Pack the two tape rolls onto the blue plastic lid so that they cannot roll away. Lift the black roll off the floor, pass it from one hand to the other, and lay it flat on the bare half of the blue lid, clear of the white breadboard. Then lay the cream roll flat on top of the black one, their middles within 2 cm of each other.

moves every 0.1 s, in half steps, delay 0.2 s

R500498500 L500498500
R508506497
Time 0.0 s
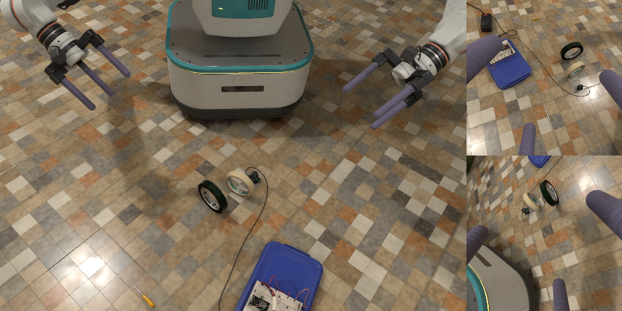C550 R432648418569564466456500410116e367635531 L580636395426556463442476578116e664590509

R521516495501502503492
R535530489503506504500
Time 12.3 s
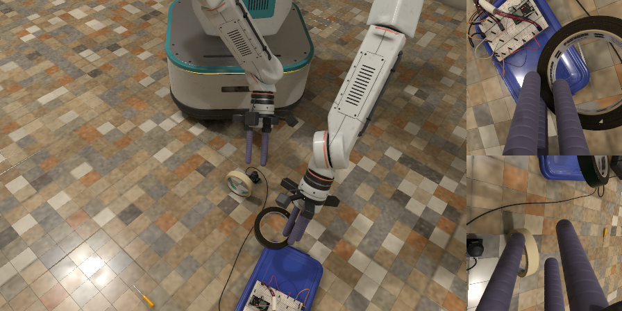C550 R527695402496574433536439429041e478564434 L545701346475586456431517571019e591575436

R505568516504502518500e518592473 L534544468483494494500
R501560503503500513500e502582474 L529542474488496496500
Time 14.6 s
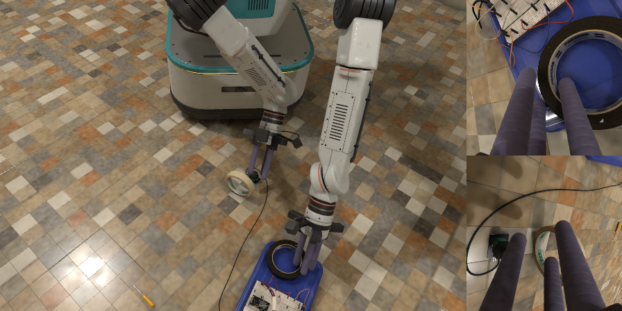C550 R528715406480575437547451427038e485588428 L555721337481578441429531563031e574589431

R489512477498502499500 L529426540
R489512477 L541436557502500501516
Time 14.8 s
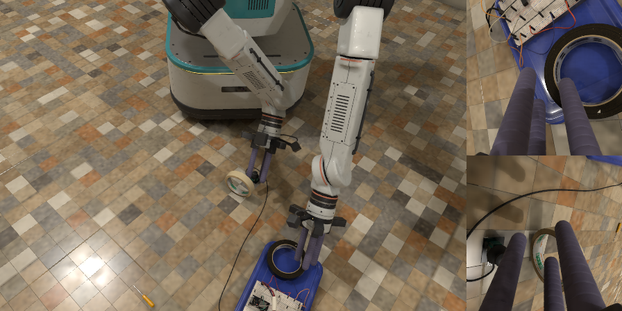C550 R527716403480575437547451427038e484589427 L555714339482578440429532563034e573583432

R489512481 L550442566
R492510485500500500470 L554444570500500500517
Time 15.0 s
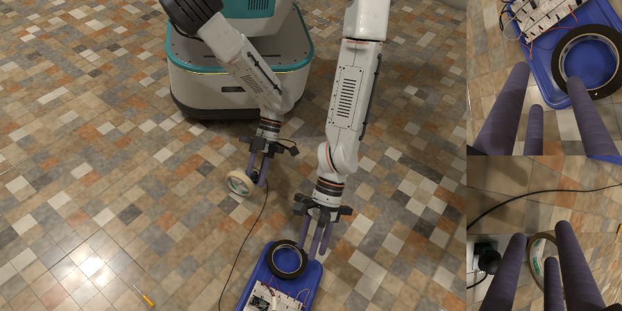C550 R526718401480575437546451427038e483591427 L558706343482578440429532563048e574573435

R496504491 L556446571e544436541
R498500495 L554446570502500501517
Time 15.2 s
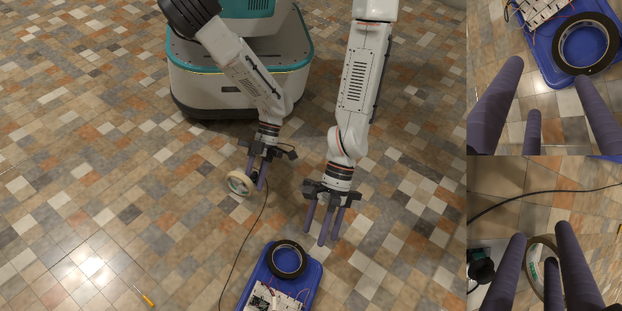C550 R525719398479575437546450426038e482592426 L564699350482578440429531563064e577565439

L554446570
L554446570500500500514
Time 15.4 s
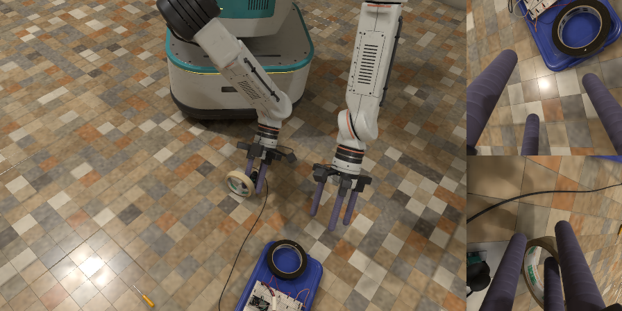C550 R524720397479575437546451426033e481593426 L570693358482578440429532562081e581557443

L553448567
L545454561503502499505
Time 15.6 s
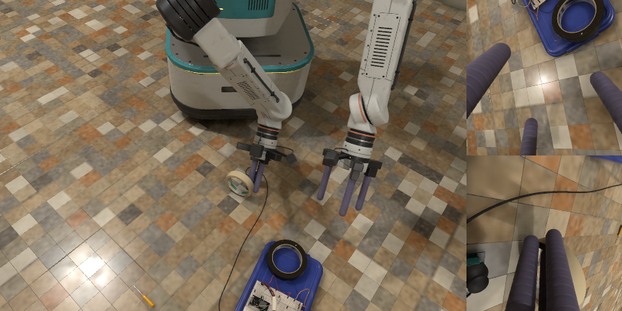C550 R524720397479575437546451426011e481593426 L576687365482578440428531562097e587550449

L535466547
L523478530500500500500
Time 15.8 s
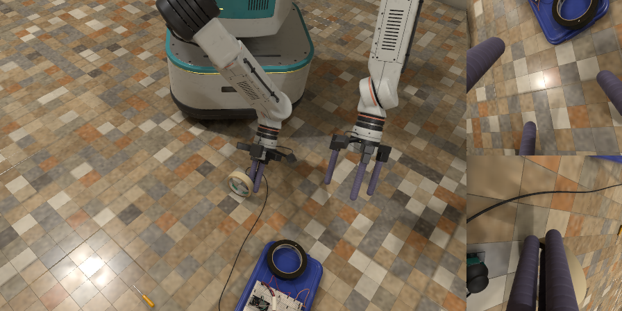C550 R524720397479575437546451426010e481593426 L582681373482578440428532562110e591544455

L511488514
hold
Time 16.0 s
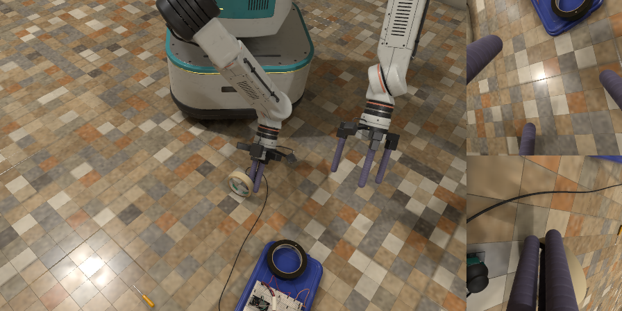C550 R524720397479575437546450426010e481593426 L587677378482578440429531563116e596540461

hold
hold
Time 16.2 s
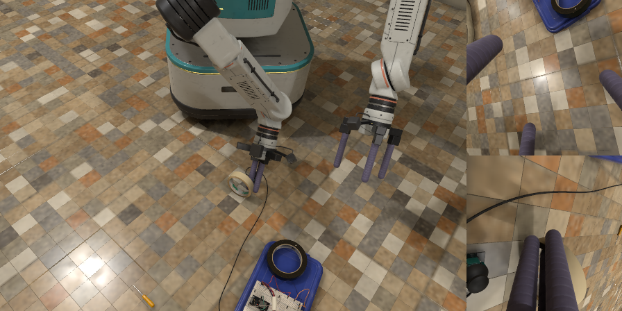C550 R524720397479575437546450426010e481593426 L588676380482578440429532563116e597538463

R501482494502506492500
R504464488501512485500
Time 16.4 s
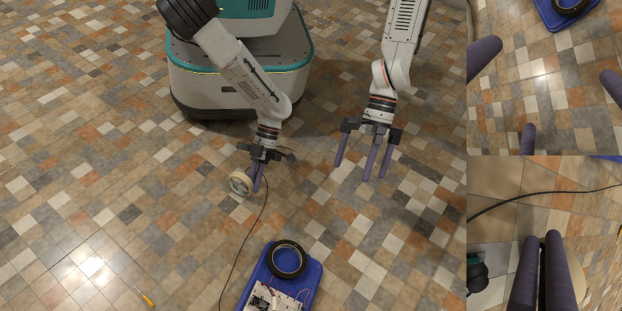C550 R524720397480575437546451426010e481593426 L588676380482578440429531563116e597538463

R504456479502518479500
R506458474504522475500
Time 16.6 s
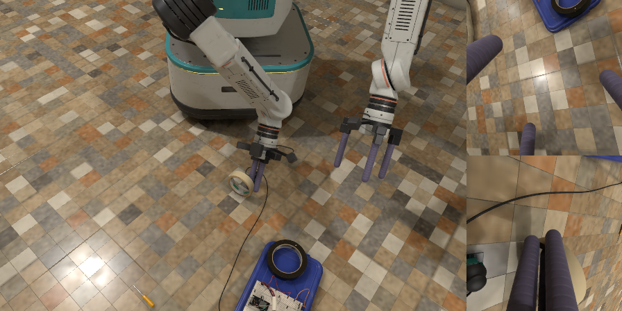C550 R525718396481576438542449425011e479592425 L588676380482578440429531563116e597538463

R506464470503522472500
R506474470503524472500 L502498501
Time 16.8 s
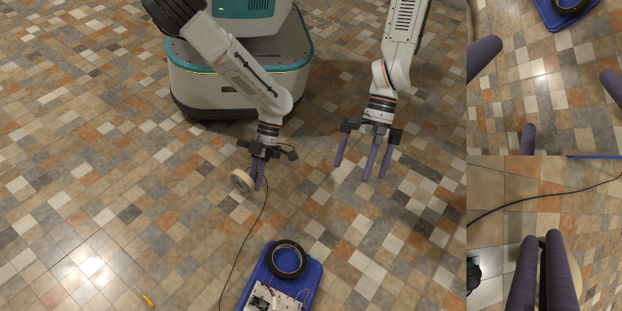C550 R525713393483578440531447421012e474589424 L588676380482578440429531563116e597538463

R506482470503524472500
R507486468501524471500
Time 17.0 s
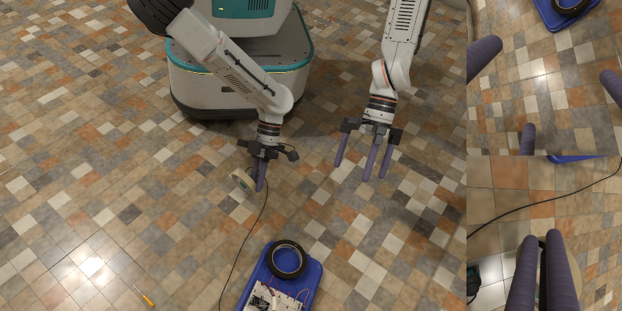C550 R526710390486580442518445419012e468588423 L588676380482578440429531563116e597538463

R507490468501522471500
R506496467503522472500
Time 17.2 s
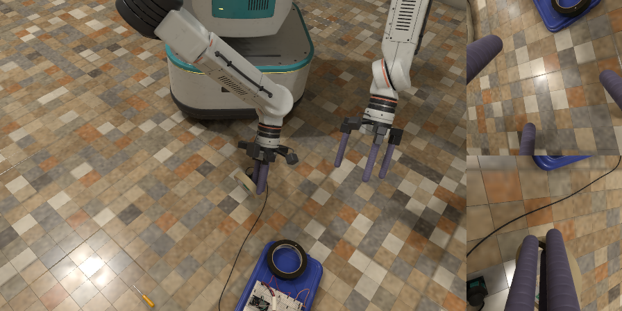C550 R527708387489582444504445417012e462589422 L588676380482578440429531563116e597538463

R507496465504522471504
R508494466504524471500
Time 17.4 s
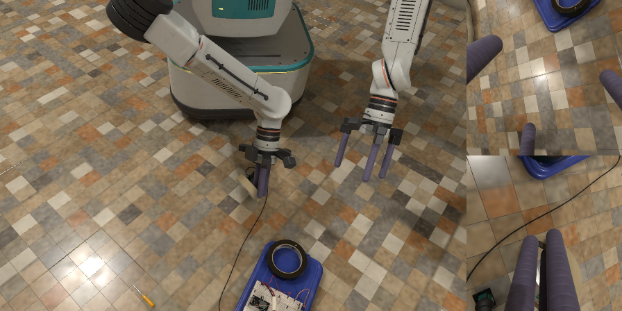C550 R528707383493584446491445417012e457591422 L588676380482578440429531563116e597538463

R508494466501524471504
R507496468501522471500
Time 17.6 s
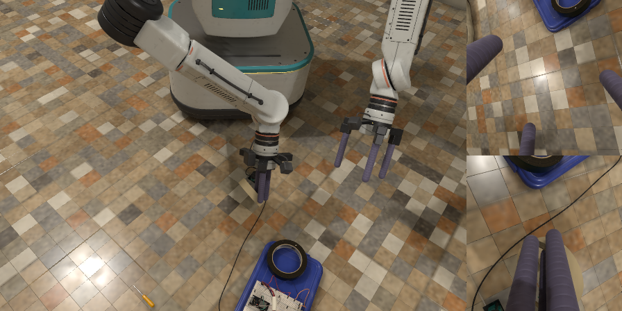C550 R528707379498585448477449417011e452594421 L588676380482578440429531563116e597538463

R508494466501522471500
R508494466503522472500
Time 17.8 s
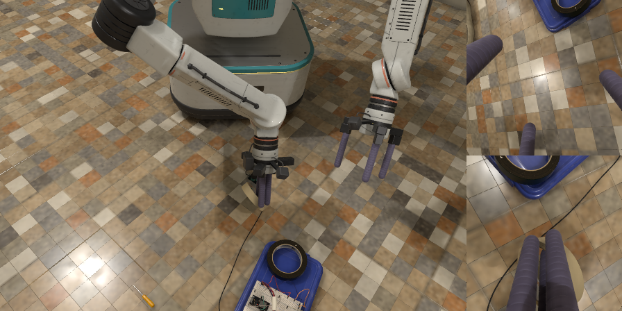C550 R529707375502586448464452420011e448597421 L588676380482578440429531563116e597538463

R508494466503524472500
R508494466501524471500
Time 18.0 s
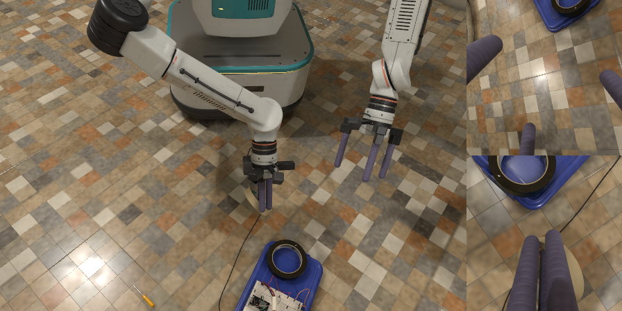C550 R530706371507586449452458423010e444601421 L588676380482578440429531563116e597538463

R507494465501522471500
R507494465503522472500
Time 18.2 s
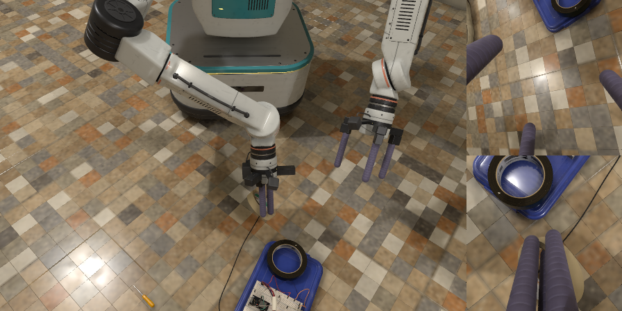C550 R531706368511585449441464428010e441604421 L588676380482578440429531563116e597538463

R508494466503522472500
R508494466501524471500
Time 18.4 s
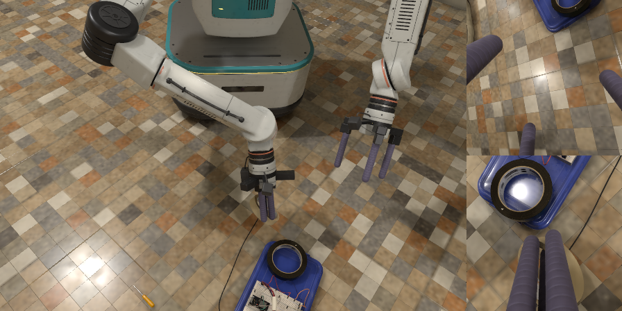C550 R532706364516584449431472433010e438608422 L588676380482578440429531563116e597538463

R507492463501524471500
R509492464501522471500
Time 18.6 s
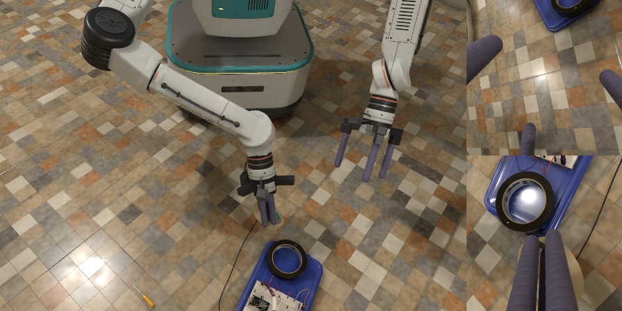C550 R533705360520583448423480439010e436611422 L588676380482578440429531563116e597538463

R507492465503522472500
R507494465503524472500
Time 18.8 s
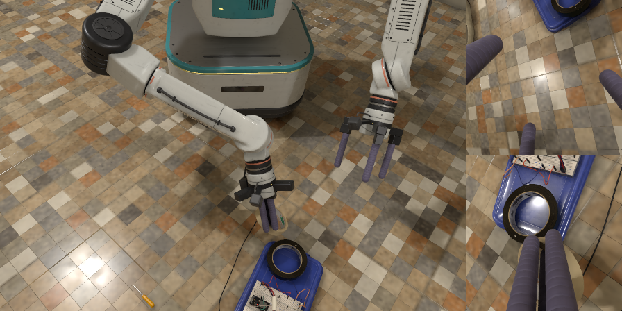C550 R534705356524581447416490447010e434615423 L588676380482578440429531563116e597538463

R507494465501524471500
R508496466501522471500
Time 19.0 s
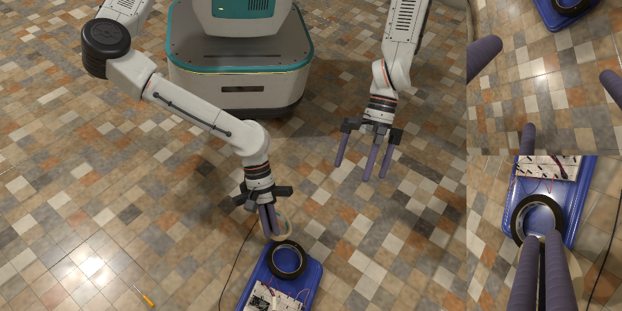C550 R534704351528579445411500455010e433618424 L588676380482578440429531563116e597538463

R507502465501522471500
R507508465501524471500
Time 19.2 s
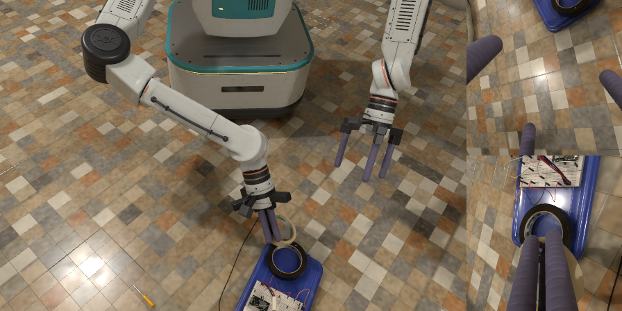C550 R535704348531576443408510463010e432622424 L588676380482578440429531563116e597538463

R507516465501524471500
R507524465503522472500
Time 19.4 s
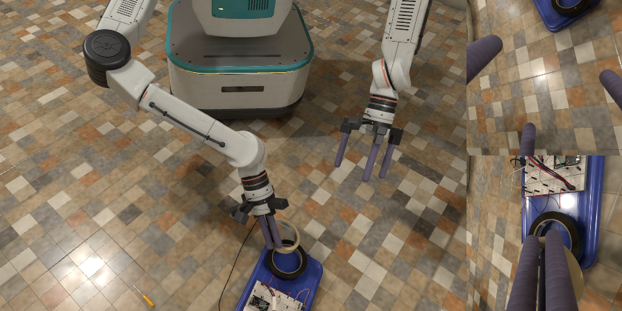C550 R536705344534573441406520471010e432626425 L588676380482578440429531563116e597538463

R505526473501518476500
R503522481500514482500
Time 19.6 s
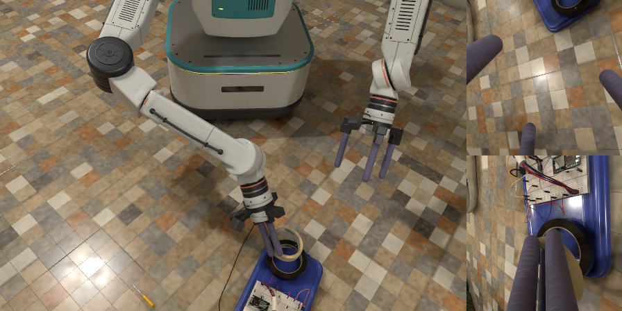C550 R537707340536570439407531480010e433632427 L588676380482578440429531563116e597538463

R503512490500508491500
hold
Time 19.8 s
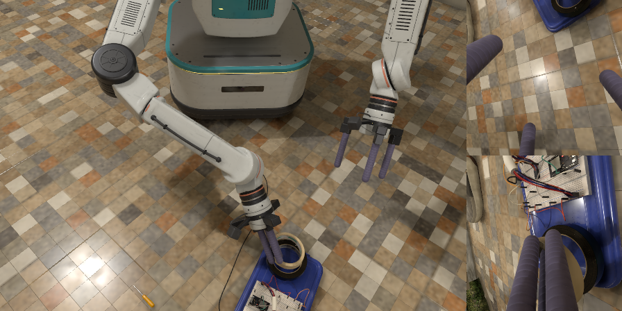C550 R537710337538568437409539487010e434637428 L588676380482578440429531563116e597538463

hold
hold
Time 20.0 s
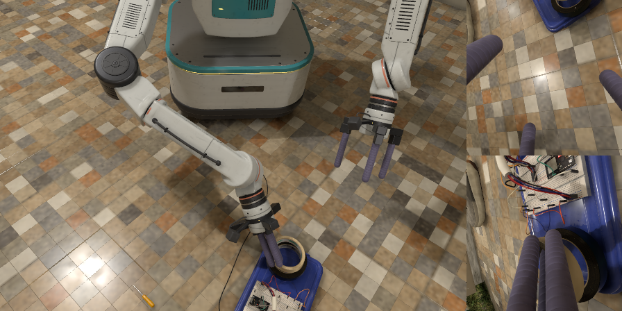C550 R538711336538567436409541489010e435639429 L588676380482578440429531563116e597538463

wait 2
R500496500
R503496499
R502496501
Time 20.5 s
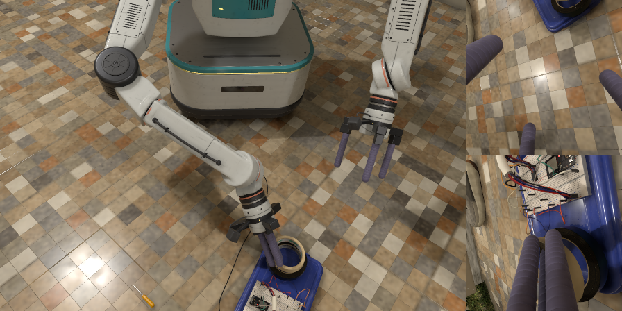C550 R538711336538567436409541489010e435639429 L588676380482578440429531563116e597538463

hold
hold
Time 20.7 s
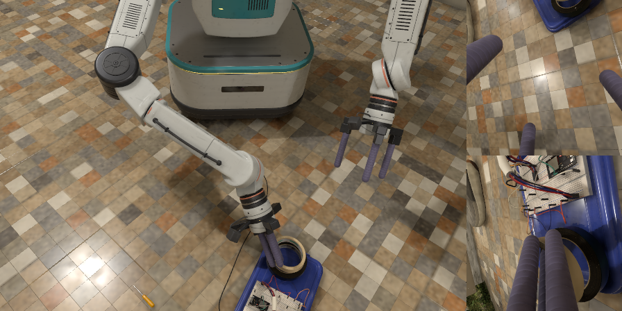C550 R538711336538567436409541489010e436639429 L588676380482578440429531563116e597538463

hold
R500508500
R500520500
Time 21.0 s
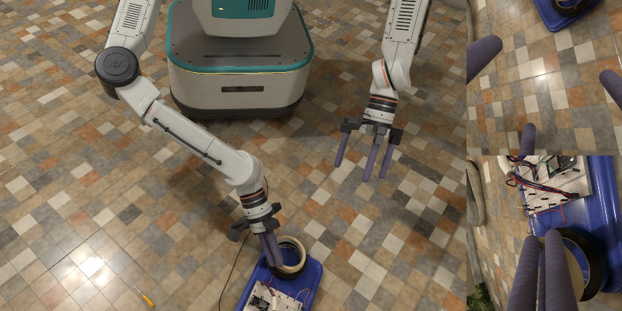C550 R538711336538567436409541489010e436639429 L588676380482578440429531563116e597538463

R498524499
R498520499498500499514
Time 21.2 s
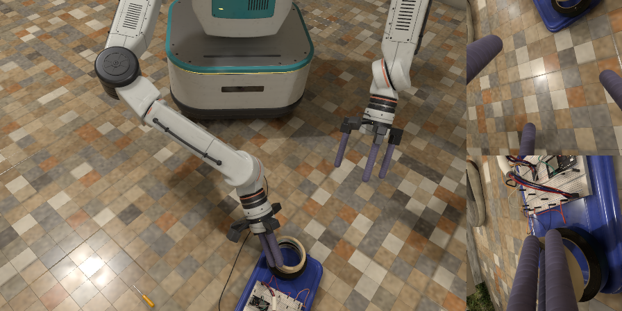C550 R538712336538567436409541489010e436640429 L588676380482578440429531563116e597538463

R500512500
hold
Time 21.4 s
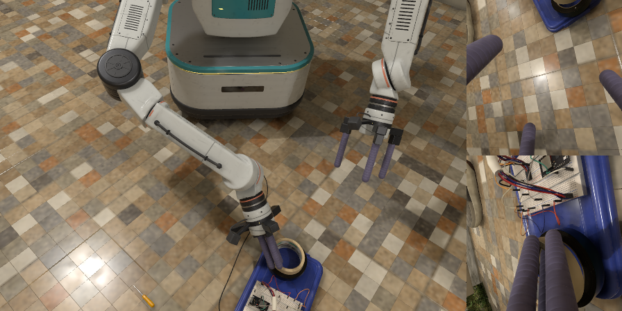C550 R538715336538567436409541489010e437641429 L588676380482578440429531563116e597538463

hold
hold
